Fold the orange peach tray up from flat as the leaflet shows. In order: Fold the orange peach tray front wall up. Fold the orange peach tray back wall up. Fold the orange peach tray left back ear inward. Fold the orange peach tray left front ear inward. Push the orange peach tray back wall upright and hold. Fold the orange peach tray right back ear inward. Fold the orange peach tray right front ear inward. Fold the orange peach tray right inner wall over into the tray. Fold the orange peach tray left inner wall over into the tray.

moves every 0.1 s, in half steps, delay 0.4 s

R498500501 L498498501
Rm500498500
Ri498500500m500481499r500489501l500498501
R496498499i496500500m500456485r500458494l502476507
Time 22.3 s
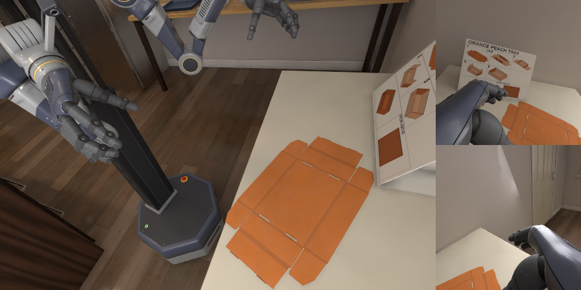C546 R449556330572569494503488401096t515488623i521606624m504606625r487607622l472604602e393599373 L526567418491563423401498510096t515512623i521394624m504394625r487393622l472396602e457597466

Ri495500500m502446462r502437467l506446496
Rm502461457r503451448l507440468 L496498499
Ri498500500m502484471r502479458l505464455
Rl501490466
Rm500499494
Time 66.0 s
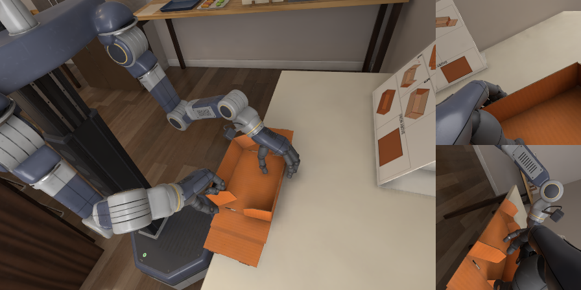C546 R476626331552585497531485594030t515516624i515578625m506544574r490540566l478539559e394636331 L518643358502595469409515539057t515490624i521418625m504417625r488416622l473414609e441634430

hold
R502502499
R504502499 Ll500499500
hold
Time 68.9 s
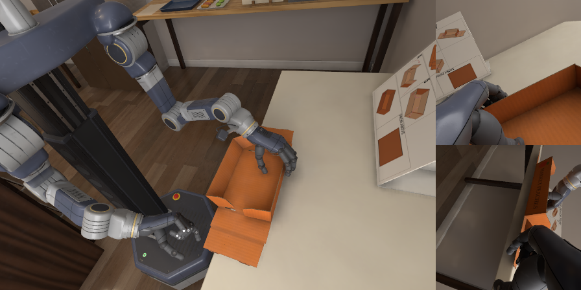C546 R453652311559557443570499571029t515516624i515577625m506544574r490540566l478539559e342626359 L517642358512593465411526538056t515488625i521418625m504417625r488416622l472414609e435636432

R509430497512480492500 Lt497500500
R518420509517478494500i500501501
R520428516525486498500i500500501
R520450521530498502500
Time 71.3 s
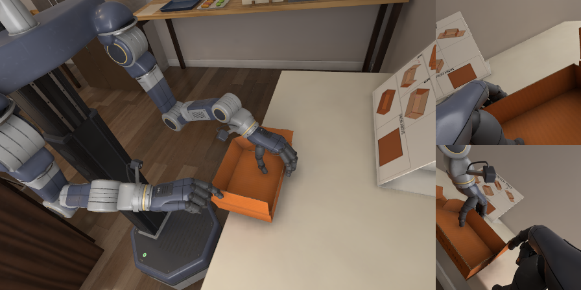C546 R469628329556583498583444506043t515508624i515589625m506544574r490540566l478539559e354634349 L518642358512593465411526538056t515489624i521418625m504417625r488416622l473415609e435636432

R503506509510514499500
hold
Ri501499500
Ri501498500
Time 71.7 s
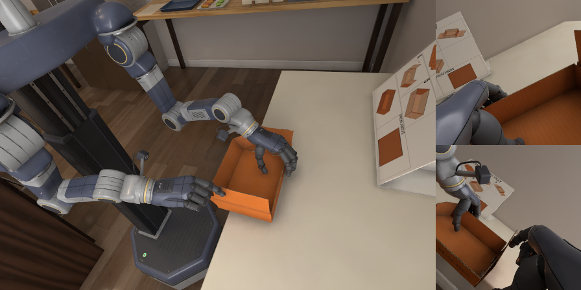C546 R469629333557582499582443488051t515503624i515595625m506544574r490540566l478539559e350632352 L518642358512593465411526538056t515489625i521418625m504417625r488416622l473415609e435636432

Ri500497500
hold
R503502501500502500500t500498500i500499500 Lt497503499
R503504503505510496500
R503506508513518494500t500497500i500502500
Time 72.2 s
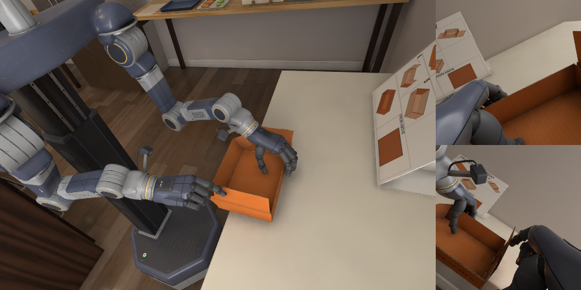C546 R470629334557582499580443481054t515501624i515596625m506544574r490540566l478539559e349631354 L518642358512593465411526538056t515489625i521418625m504417625r488416622l473415609e435636432

R504508511516522492500e490480552 L500522500
R505506513514522493500t500499500e497480558
R505502509509514495500e497490528
Ri501500500e496502493
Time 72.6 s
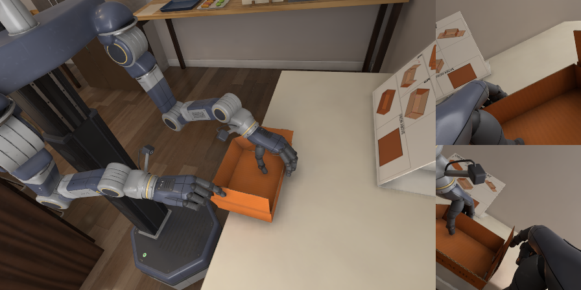C546 R470630334559581498578443475055t515499624i515595625m506544574r490540566l478539559e348631355 L518642358512593465411526538057t515489624i521418625m504417625r488416622l473415609e435636432

R502502499t500499500i501501500e495506479 Lt496503501
R503504501504506499500e499500503
R506504506511516494500i500502501 Ll500500501
R518502502513514495500
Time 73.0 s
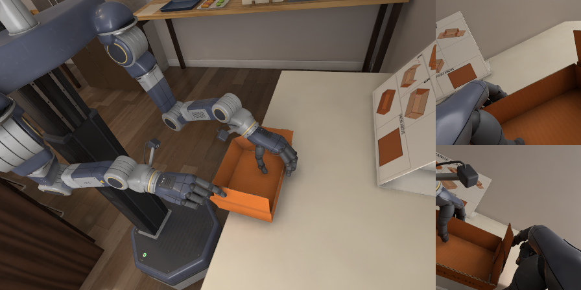C546 R471630337562578498571442460058t515497624i515597625m506544574r490540566l478539559e347627364 L518642358512593465411526538057t516489624i521418625m504417625r488416622l473415609e435636432

R530498494513506500500
R535496486512500504500 Ll500499499
R535494484509496508500
R528496488504494507500t500510501i500494501m500500499r500500499 Ll499498499
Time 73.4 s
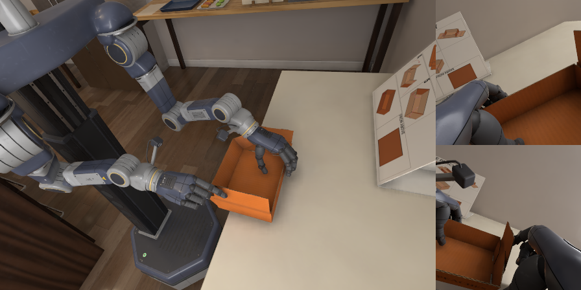C546 R471631337564577497568443454060t515496624i515599625m506544574r490540566l478539559e347627366 L518642358512593465411526538057t515489624i521418625m504417625r488416622l472414609e435636432

R523498492501492504500t501520502i501484503m500500497r500500497l501500497 Lt496503500l500501500
R519498500493484504500t501526501i501479502
R513498508486474507500t501514500i501489501m500500497r500500497
R513502514482470510500t502505500i500501500m500500497r500500497l501501498 Ll500502500
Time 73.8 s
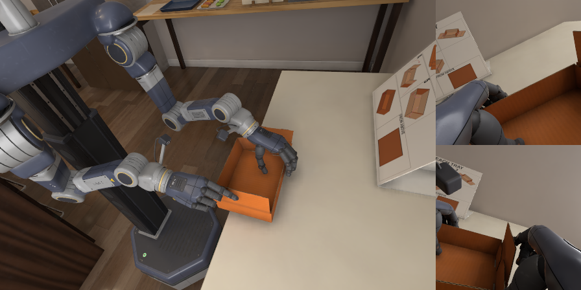C546 R478630335562579503568448448060t515496624i515599626m506544574r490540566l478539559e357633359 L518642358512593465411526538057t515489625i521418625m504417625r488416622l473413609e435636432

R512504517484470514500t502497500i500509499m500500497l500500498 Lt496506500
R512508517487474517500t502497500m500500497r500501498l500500498
R513512514487476519500t501499500i501503499m500500497r500501498l500501498 Lt496507500l501501501
R513516513491480522500t500497500 Lt496508500
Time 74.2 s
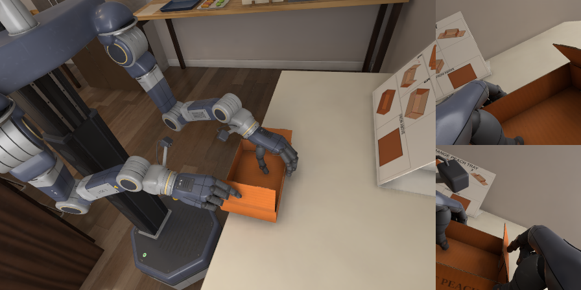C546 R481630335556582506578450462039t514509626i515583628m506544571r490540562l479539556e362636351 L518642358512593465411526538054t515487624i521418625m504417625r488416622l472414609e435636432

R511516509496484525500t500502499i501502499m500501498r500501498
R508516506501488527500t500499500m500501498l500501499 Lt496509500
R507516502505492528500t500504500i500501499 Ll500501500
R504512501505496521500t500498500i500503499m500500499r499501499l500500499
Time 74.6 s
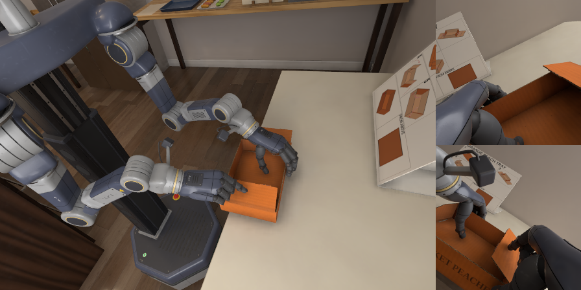C546 R484632338544590507589458483044t515507626i515588628m506544567r490541559l479540554e370638342 L518642358513593465411527538054t515487624i521418625m504417625r488416622l472414609e435636432

R502504499t500499500i500506499 Lt496509499
Rt500498499i500508498m500500501r500500501l500499501 Lt496510499
Rt500495500i500508498m500499502
Rt500498499i500507498m500499503r500499502l501499502
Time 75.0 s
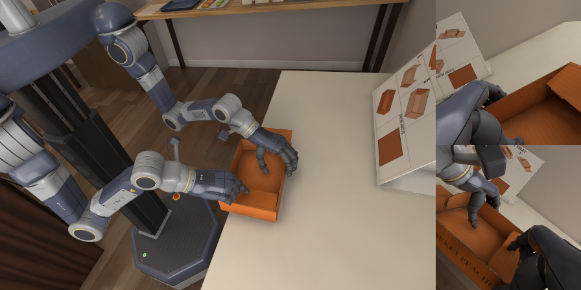C546 R485636339525596510597476490044t515507625i515586628m506545565r490541558l478542552e382637330 L518642358513593465411527538055t515487625i521418625m504417625r488416622l473415610e435636432

Rt500496500m500499503r500500503l501499502 Ll500499500
R500500500499500503500t500492500i500512497m500499507r500499507l501499506
R500502494497490510500t500492500i500513496m500500506
R501504489493480517500i499513496m500501505r500499503
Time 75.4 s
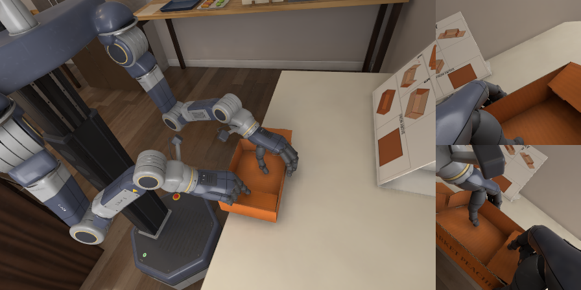C546 R485636340523597511597478490049t515502625i515589628m506544566r490542559l478540553e385637328 L518642358513593465411527538055t515488624i521418625m504417625r488416622l473415609e435636432

R500504487484478516500i499509496r500500501l500500501
R497502491479478512500i499507496m500500501 Ll500501499
R496500493476478510500 Lt497510500
R494500494477478508500t500502500i500498499
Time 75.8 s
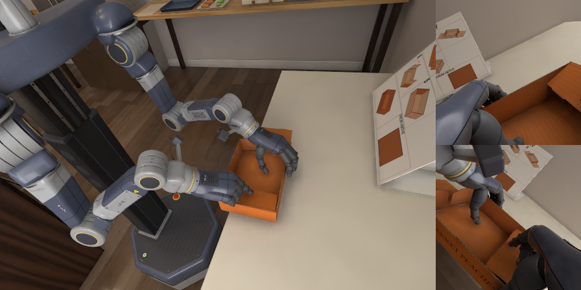C546 R484636339517598510598483496061t515494625i516598626m506543573r490540565l479539559e387636327 L518642358513593465411527538055t515488624i521418625m504417625r488416622l473414609e435636432

R494502496480480505500t500504501i500490503
R495502498484482501500t500511501i500482504m500500498r500500498l500500498 Ll500500501
R497504499485484499500t500520501i501474504m500500497r500500497l500500497
R497504499485484499500t500522500i501474502m500500497r500500497
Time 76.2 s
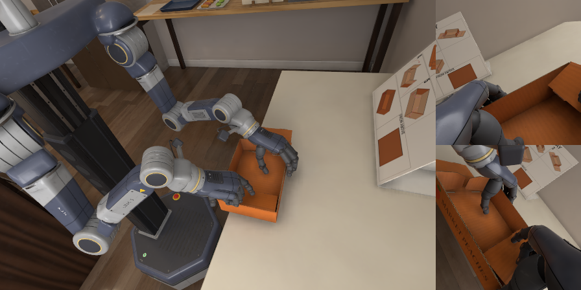C546 R484637336508600496599492515065t515494625i515606622m506544574r490540566l479539559e393634320 L518643358513593465411527538055t515488624i521418625m504417625r488416622l473415609e435636432

R496502501485482499500t501528497i502468497m500500497r500500497l501501497
R496502501485484499500t501522495i502474495m500500497r500500497
R496502501485484499500t502522494i502477493m500500497r500500497l501501498
R499502503485484499500t502516496i501487496
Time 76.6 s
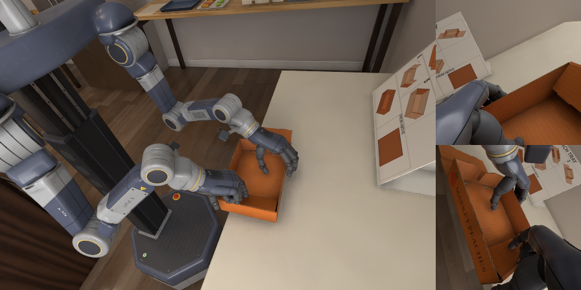C546 R483637335510598484596495529040t515510626i515586627m506544572r490540563l479539557e394633319 L518642358513593465411527538056t515488624i521418625m504417625r488416622l473414609e435636433

R501500502485484499500t501502500i500502501m500500501r500500501
R503500501485482499500t500495502i499510503m500500502l500499501
R506502500487480498500t500493502i499511503 Lt496510501l500501500
R506502498486478496500t500498501i499503501l500500501
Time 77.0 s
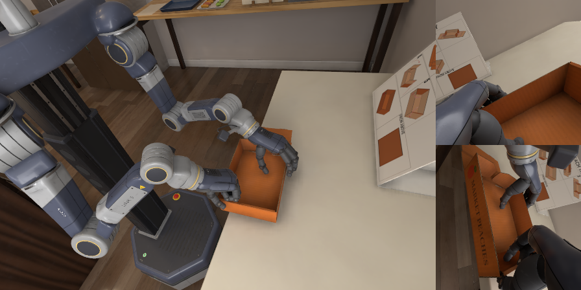C546 R482637334513596474591499542008t514528624i517559623m506544568r490540560l479540554e393633318 L518642358513593465411527538056t515488624i521418625m504417625r488416622l472414609e435636432

R506502498488478496500t500499500i500501500
R506504498489478498500
R505504496489476498500t500490499i500512500m500500501r500500501l500500501e495496487 Lt496511499
R506504498488476496500t500499499i499506500m500500502r500500502l500500502
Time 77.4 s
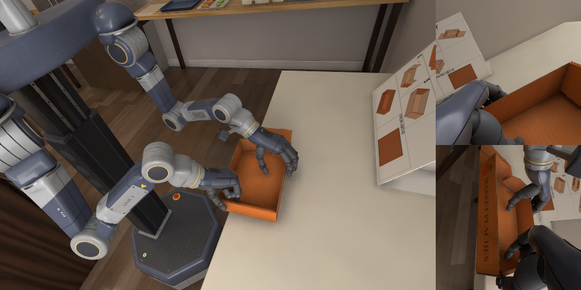C546 R483638334519592466584503554018t514523625i517568626m506544570r490540561l479540555e394633317 L518642358513593465411527538055t515488625i521418625m504417625r488416622l473415609e435636432

R504504499488476496500t501496500i499510500m500500502 Lt496512499
R504504499487476498500t501504500i499502500m500500503r500500504l500499503
R507508496482478504500t501508499i500495499m500500502r500500502l500499502 Lt496512499
R511512494478482510500t501510498i500490499m500500499r500500499l501500500
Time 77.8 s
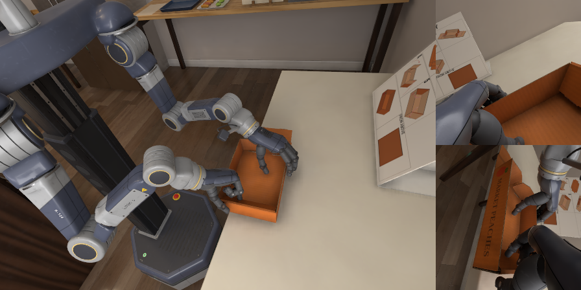C546 R485638333528588462573506568025t514519625i516574626m506544570r490540562l479540556e393632316 L518642358513593465411527538055t515488625i521418625m504417625r488416622l472415609e435636432

R509516495477482512500l500500498
R507516496479482512500t500504499i500494499m500500498 Lt496512499
R503510497487490506500t500503500i500496500l500500499 Lt496512499
Rt500503500i500497500
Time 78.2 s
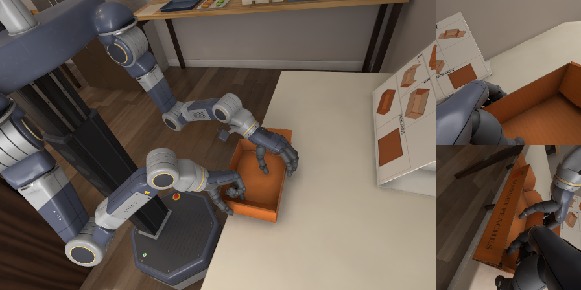C546 R486639333535584458561513578023t515522625i515577625m506543573r490540565l479539559e393631313 L518642358513593465411527538055t515488625i521418625m504417625r488416622l472415609e435636432

R498500501498500501500t500503500i500497500
Rt500503500i500496500
Rt500503500m500500499 Lt496511500l500499500
Ri501495499
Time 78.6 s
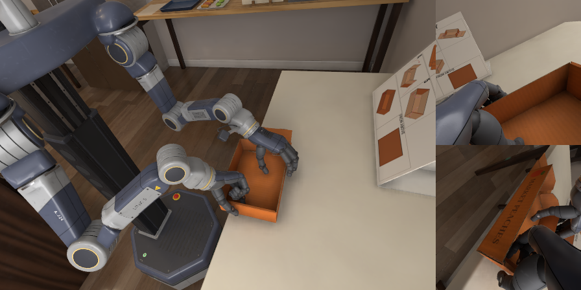C546 R488642332534579450550529581010t516530623i515568624m507543571r491540563l479539557e398628309 L518642358513593465411527538056t515489624i521418625m504417625r488416622l472415609e435636432

Rt500504499i501494499r499501499
Rt500506499i501493499m500500499r499501498l500501499 Lt496510499
Rt500507498i501492498m500500498l500501498 Ll500501500
Rt500508498i501490498r500501498
Rt500509497i501489497m500501498r500501498l500500498
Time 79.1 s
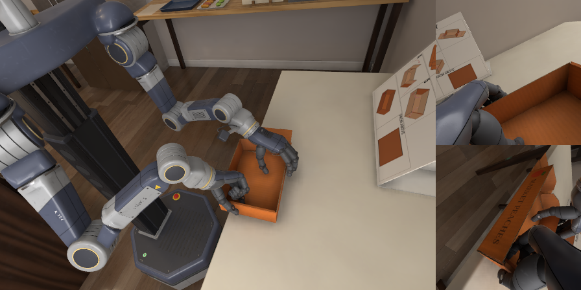C546 R488642332534579450550530581007t516533623i516566625m507543570r490540563l479539557e399628309 L518642358513593465411527538056t515488624i521418625m504417625r488416622l472414609e435636433

Rt501510497i502488497m500501498r500501498 Lt496509500
Rt501511497i502487497m500501498r500501498l500501498
R499500498502498499500t501512496i502486496m500500498r500501498 Lt496508500l500501501
R499498498511492496500t501513496i502485495m500500498r500500498l501501498 Lt496507500
R497496497517488494500t501514496i502483495m500500498r500500498
R497494497513492495500t501514495 Lt496506500l500501500
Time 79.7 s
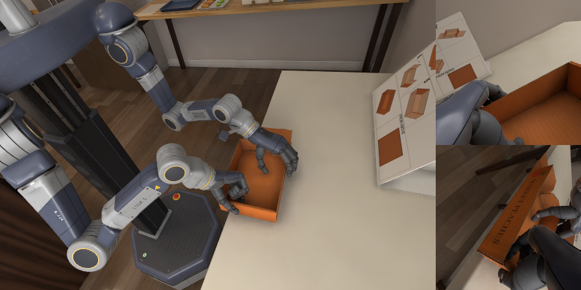C546 R488642332534579450550530581006t516534623i515566625m507544567r490542560l478540554e398628309 L518643358513593465411527538056t515488623i521418625m504417625r488416622l472414609e435636433

Rt501514495m500500499r500501499l500500499
R501498502t501516494i503482494 Lt496505501
Rt501518493i503481493 Ll500501500
Rt501519493i503480493 Lt497505501
